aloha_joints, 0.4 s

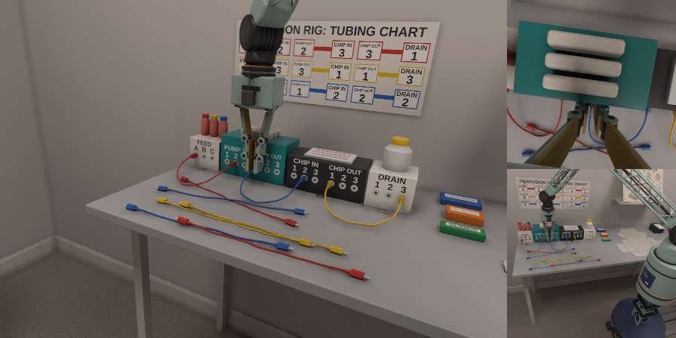R joints 37 54 85 0 41 53, 746 -537 60, 0 -1 -100, -100 0 0, 12. Torso joints 164. Base. Camera 358 258 343, 42 -85 -32, -89 -45 6
[0.642, 0.937, 1.482, -0.007, 0.720, 0.930, 0.07, 0.164, 0.000, 0.000, 0.000]

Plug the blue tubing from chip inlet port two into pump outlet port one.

[0.648, 0.944, 1.466, -0.037, 0.716, 0.945, 0.00, 0.164, 0.000, 0.000, 0.000]
